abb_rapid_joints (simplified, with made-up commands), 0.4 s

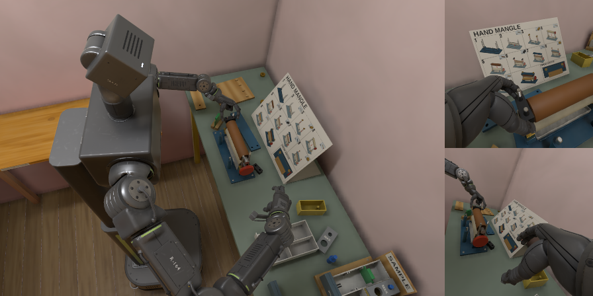R joints 52 56 -71 101 111 -36 -33, 483 -119 1093, -10 42 -90, 56 77 30, 67, tips 13 0 105, 20 79 106, 5 79 106, -8 34 55, -18 33 50. L joints -28 43 13 109 68 -41 14, 399 342 989, 10 -53 -84, -98 -19 0, 57, tips 13 -3 105, 21 -72 106, 6 -72 105, -9 -36 47, -18 -35 43. Torso joints 928. Base. Camera 242 -515 2050, 8 54 -83, 99 -10 3
T_ROB_R: MoveAbsJ [52.1,56.4,-70.9,101.4,111.2,-35.9,-32.8], v10, fine, tool0;
T_ROB_R: g_MoveTo 66.6;
T_ROB_R: Set_thumb [13.0,-0.3,104.9];
T_ROB_R: Set_index [19.8,78.9,105.7];
T_ROB_R: Set_middle [5.4,79.0,105.6];
T_ROB_R: Set_ring [-8.0,34.0,55.1];
T_ROB_R: Set_little [-18.1,33.1,49.7];
T_ROB_L: MoveAbsJ [-27.7,43.3,12.8,108.6,68.0,-40.9,13.8], v10, fine, tool0;
T_ROB_L: g_MoveTo 56.7;
T_ROB_L: Set_thumb [13.2,-2.6,104.7];
T_ROB_L: Set_index [20.7,-72.1,105.6];
T_ROB_L: Set_middle [5.6,-71.8,105.3];
T_ROB_L: Set_ring [-8.6,-36.1,47.0];
T_ROB_L: Set_little [-18.3,-34.8,42.6];
Set_torso [927.8];
Set_base [0.0,0.0,0.0];

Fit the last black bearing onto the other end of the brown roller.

T_ROB_R: g_MoveTo 67.1;
T_ROB_R: Set_index [19.8,79.1,105.7];
T_ROB_R: Set_middle [5.4,79.1,105.6];
T_ROB_R: Set_ring [-8.0,34.0,55.0];
T_ROB_R: Set_little [-17.9,33.2,49.5];
T_ROB_L: MoveAbsJ [-28.1,43.5,13.3,108.9,68.2,-41.1,13.8], v10, fine, tool0;
T_ROB_L: g_MoveTo 67.1;
T_ROB_L: Set_thumb [12.2,0.2,104.7];
T_ROB_L: Set_index [19.7,-79.0,105.5];
T_ROB_L: Set_middle [5.6,-78.9,105.2];
T_ROB_L: Set_ring [-8.6,-33.5,54.2];
T_ROB_L: Set_little [-17.4,-32.9,48.6];
Set_base [-0.1,0.0,0.0];
